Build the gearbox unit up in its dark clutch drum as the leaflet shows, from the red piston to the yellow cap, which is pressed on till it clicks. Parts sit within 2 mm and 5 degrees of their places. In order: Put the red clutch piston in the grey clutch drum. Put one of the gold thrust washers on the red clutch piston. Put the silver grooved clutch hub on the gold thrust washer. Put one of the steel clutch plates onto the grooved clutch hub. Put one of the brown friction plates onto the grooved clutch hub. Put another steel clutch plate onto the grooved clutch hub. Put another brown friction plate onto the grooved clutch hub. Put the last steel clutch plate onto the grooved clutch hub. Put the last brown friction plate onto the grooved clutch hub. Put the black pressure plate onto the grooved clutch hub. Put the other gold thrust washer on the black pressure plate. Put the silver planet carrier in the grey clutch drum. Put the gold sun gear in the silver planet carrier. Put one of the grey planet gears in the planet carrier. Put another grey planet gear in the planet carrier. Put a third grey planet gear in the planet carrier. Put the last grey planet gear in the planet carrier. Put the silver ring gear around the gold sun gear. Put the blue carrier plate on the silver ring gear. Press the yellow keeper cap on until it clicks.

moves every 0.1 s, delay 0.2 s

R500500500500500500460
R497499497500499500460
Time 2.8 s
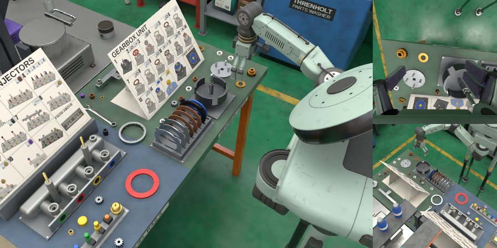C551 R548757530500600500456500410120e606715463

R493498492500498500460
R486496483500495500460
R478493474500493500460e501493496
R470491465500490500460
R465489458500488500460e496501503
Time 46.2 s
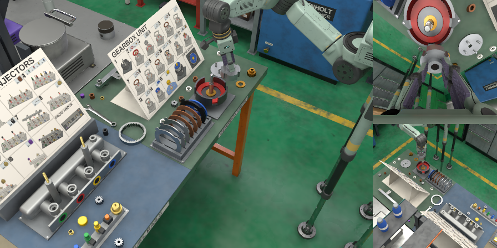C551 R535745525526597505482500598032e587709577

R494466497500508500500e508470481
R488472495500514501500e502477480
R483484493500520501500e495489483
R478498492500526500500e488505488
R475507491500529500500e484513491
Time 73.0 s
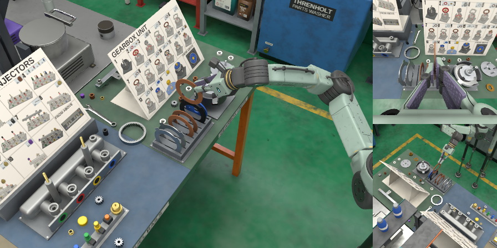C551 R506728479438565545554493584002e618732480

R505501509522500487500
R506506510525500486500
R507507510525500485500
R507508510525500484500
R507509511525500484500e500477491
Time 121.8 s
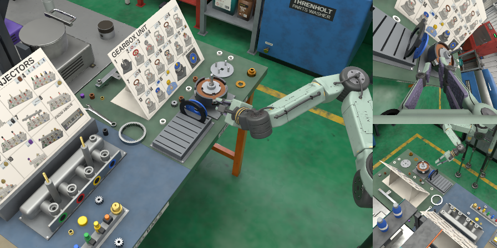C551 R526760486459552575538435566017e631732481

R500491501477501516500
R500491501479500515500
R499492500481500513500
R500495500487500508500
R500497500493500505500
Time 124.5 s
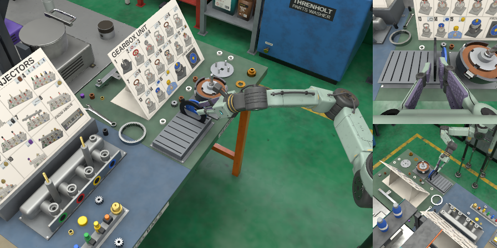C551 R510763484435565541553500585017e630757482

hold
hold
hold
hold
hold
hold
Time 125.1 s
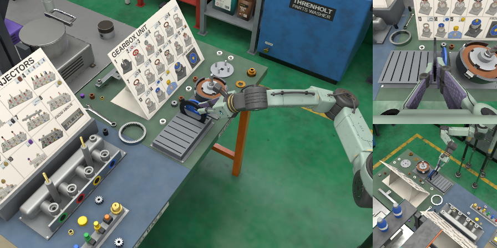C551 R510763484435565541553500585006e630757482

hold
hold
hold
R500493500
R500485500
R500473500
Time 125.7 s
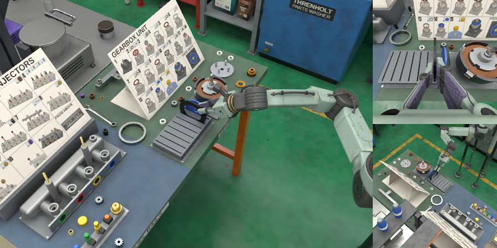C551 R510763484436565541553500585006e630757482

R501462500
R500451500501500501500
R500446500e493466499
R500446500502500500500
R501451501505500499500
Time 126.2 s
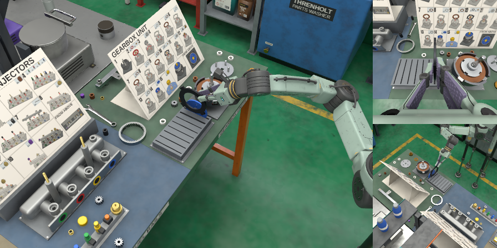C551 R510742484436565541553500585006e626743483

R501464502509500496500
R502477504513500493500
R503492505519500490500
R504501506523500487500
R505506507525500486500
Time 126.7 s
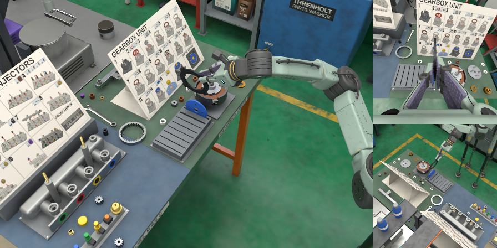C551 R510725486443563553552477582006e622727480

R505507507525500485500e499475492
R505507507525500485500
R505507508525500485500
R507511510525500484500
R509514513526500484500
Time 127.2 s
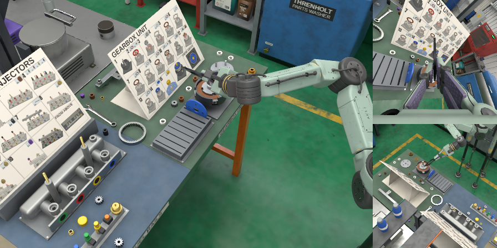C551 R513729490460545580538429559006e620715476

R510517516525500485500
R511519518524500485500
R512520519523500485500e499504502
R511520517521500487500e498509504
R508519513516501491500e497507503
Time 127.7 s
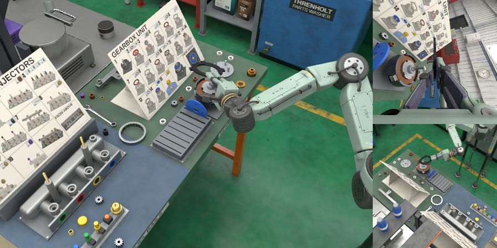C551 R519739499469513594511402518006e620710474

R506520508511500493500e494506501
R503527504506500496500e493512504
R501532502
R500527501
R500516500
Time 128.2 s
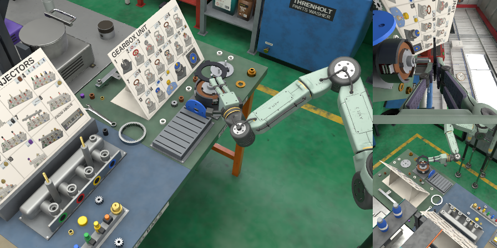C551 R521754503470500595500400500006e616717476

R501508500
hold
hold
hold
hold
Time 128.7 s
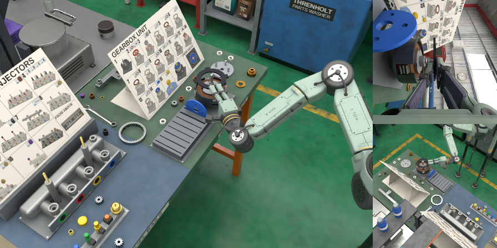C551 R521758503470500595500400500006e615719477

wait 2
R501501500498500500500
R501504500496500499500
R501507500495499499500
R501509500496499499500
R501510500498500500500
R500510500
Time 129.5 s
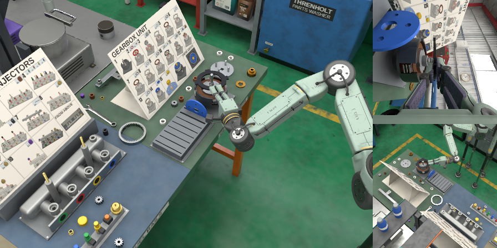C551 R522760503470507595499400506006e617720477

R500509500
R500507500
hold
R500500500
hold
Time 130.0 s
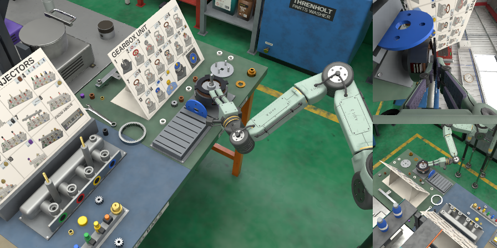C551 R522765503470509595499400509006e616722478

hold
R500500499500500500510
R500500499500500500507
hold
hold
hold
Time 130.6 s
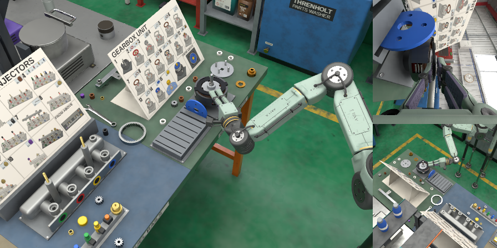C551 R522766503470509595499400509013e616723478

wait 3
R502500494
R503500487
R504499480
R506499475
R507498472498500499500
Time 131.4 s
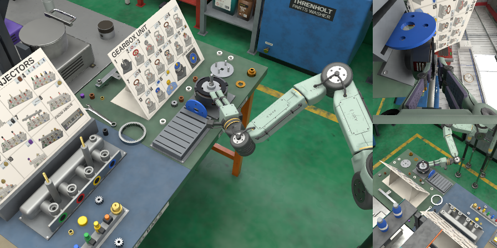C551 R523766500470509595498400509013e615722478

R507496471495500498500
R505489475489500496500
R505483481483501495540
R506479489478503495540e517485498
R508480495474506496540e518481496
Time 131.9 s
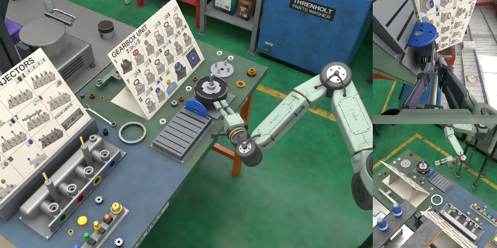C551 R526762485470522593495402521013e616720477

R514488500474512500536e513493500
R519499505477518505500e509499501
R521507511480522508500e509498500
R522509512483524509500e509505503
R523511512484525509500e510504503
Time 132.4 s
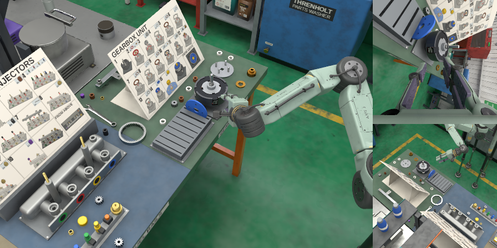C551 R533756484487561578506422562047e623715476

R523512512484525509500e513500501
R523511512484525509500e515506503
R523511512484525510500e519506503
R523512512484525509500e520501501
R522511511484524509500e520506502
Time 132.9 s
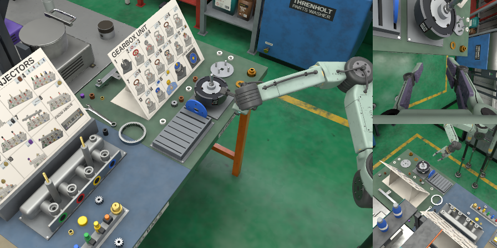C551 R545762490505580560546445569054e629717478

R522511511484525510500e522512503
R523511512484525509500e525506500
R522511512484524509500e525505499
R521510511484524509500e525514501
R520510511485523509500e524517501
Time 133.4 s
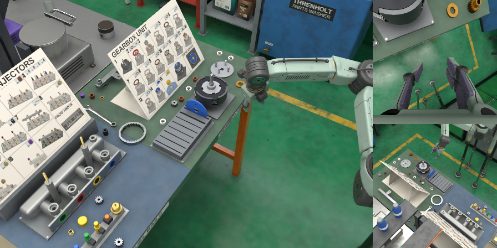C551 R557768496510595529584476550054e641721478

R516509509488519507500
R511505506492513505500
R507503503495507503500
R503501502498503501500
hold
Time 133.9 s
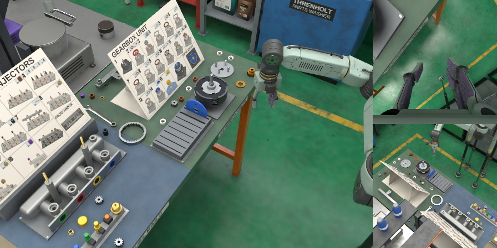C551 R567773501501600502598499518054e653728478

hold
hold
B503498500
B512492500
R500501500 B524483500
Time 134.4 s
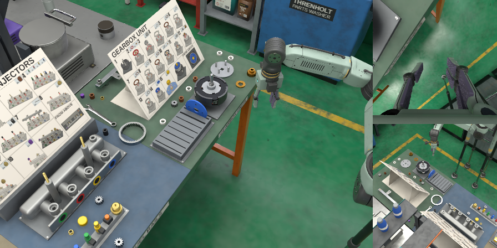C551 R568773502500600500599500515054e653729478

B535475500
R499503502499500500500 B542471500
B546469500
B547468500
B543470500
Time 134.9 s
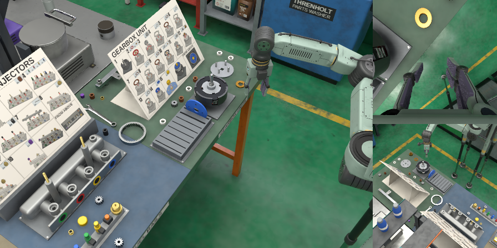C551 R558773523500600500599500515054e644729500

B536475500
B526482500
B514491500
R501498499
hold
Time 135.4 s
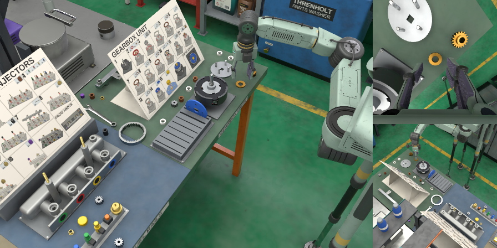C551 R549774543500600500599500515054e635729519

hold
hold
hold
hold
hold
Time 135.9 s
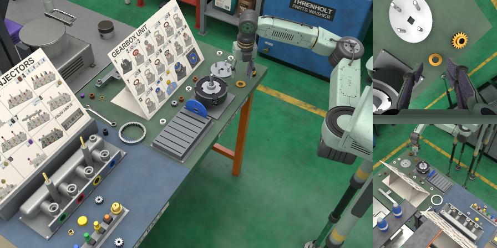C551 R550773542500600500599500515054e635729519

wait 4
R500507500
R501514500
R501520500
R501523500
R500519499
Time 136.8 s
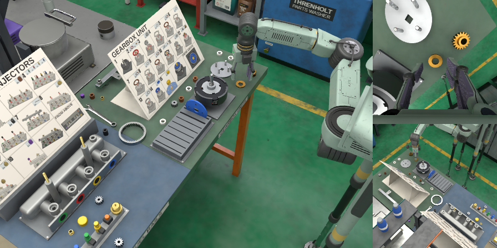C551 R550778542500600500599500515054e636732519

R500512500e502503500
R500506500
hold
hold
R500499500500500500460
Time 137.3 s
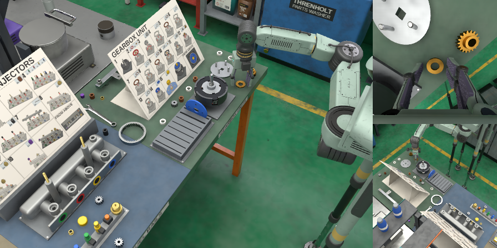C551 R550785542500600500599500515054e637735519

R500499500500500500460
R500500500500500500460
R500500500500500500460
R500500500500500500460
R500500500500500500490
R500500500500500500490
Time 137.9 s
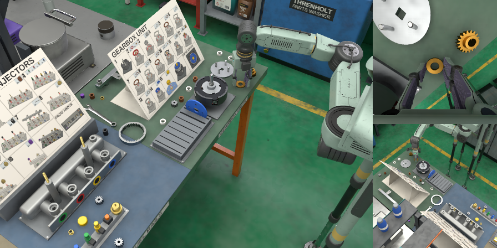C551 R550784542500600500599500515039e637735519

R500500500500500500490
hold
hold
R500495500
R500487500
R499476500
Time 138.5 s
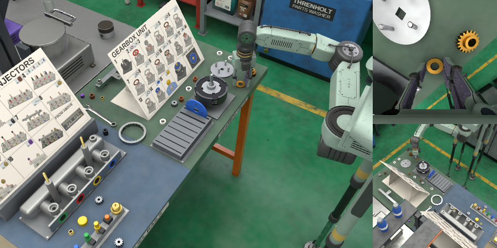C551 R550784542500600500599500515038e637735519

R498465499e494481498
R493455495e489475497
R487451490e483473497
R478454483e476474497
R471459478e469474497
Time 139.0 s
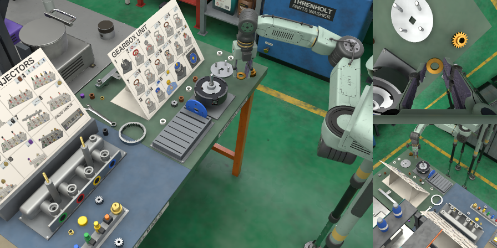C551 R548767541500600500599500515038e632724518

R465468474
R461473472
R461478472e462484495
R464481473e466485493
R472489478e473491494
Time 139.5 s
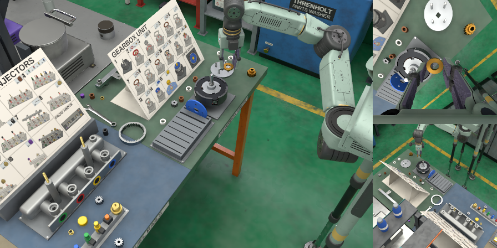C551 R530747528500600500599500515038e613713517

R480498485e482497497
R488505492
R495509497
R499507499
hold
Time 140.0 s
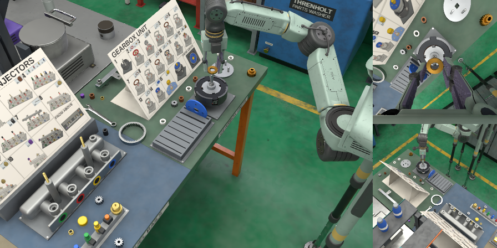C551 R518744519500600500599500515038e604711515

hold
hold
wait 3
R501503500
R501507500
R501513500
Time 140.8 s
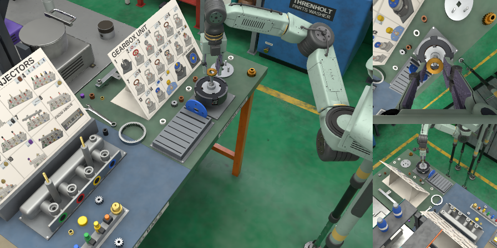C551 R518746519500600500599500515038e604712516

R500518500
R500522500e503507503
R500522500
R500516500
R500511500
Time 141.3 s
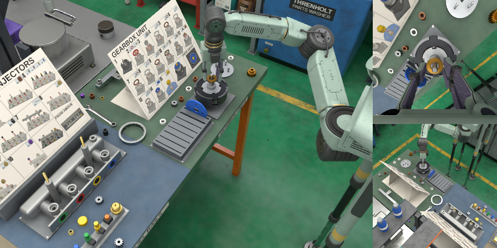C551 R518755519500600500599500515038e606716517

R500508500
R500506500
R500504500
hold
hold
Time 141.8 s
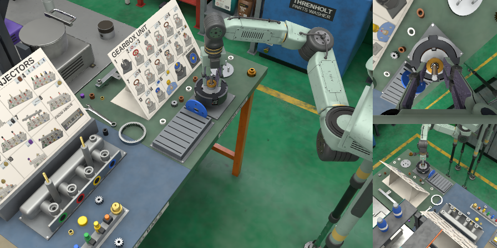C551 R518761519500600500599500515038e606719518

R500500500500500500510
R500500500500500500509
hold
hold
hold
hold
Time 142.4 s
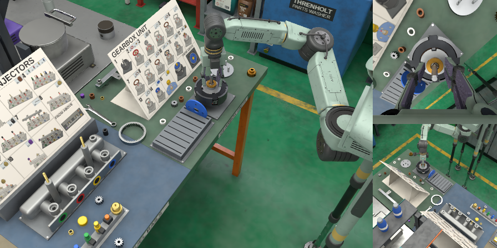C551 R518761519500600500599500515047e607719518

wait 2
R500494500
R500487500
R500475500e497486495
R500467501500500500540e495482493
R501467504500502500540e495484493
R503475509500504500540e498487494
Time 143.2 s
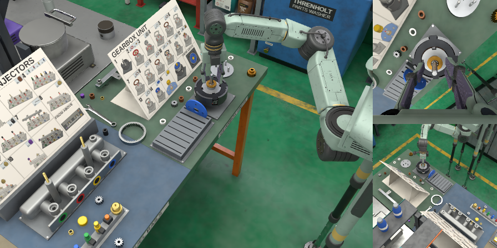C551 R518753519500600500599500515047e605714517

R505490516500507500540e502495498
R507506524500511500540e505503502
R509521534500515500540e509510505
R512529541500517500539e510514507
R513533544500519500500e511515507
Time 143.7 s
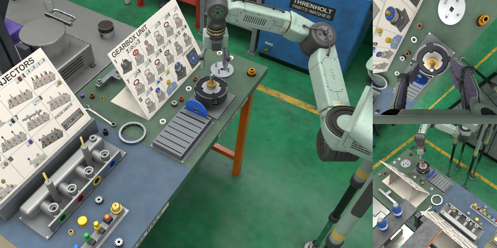C551 R520746525500600500600500504075e606712516

R513534544501520500500
R513535545501519500500
R513534544500519500500
R511530539500517500500e501514504
R509525532501514500500e499510503
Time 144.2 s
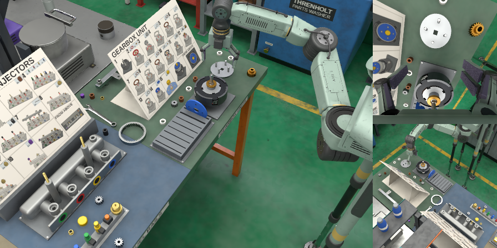C551 R528765551500600499594500466114e611723520

R506517523502510500500e499507502
R504510513501506500500
R502504506
hold
hold
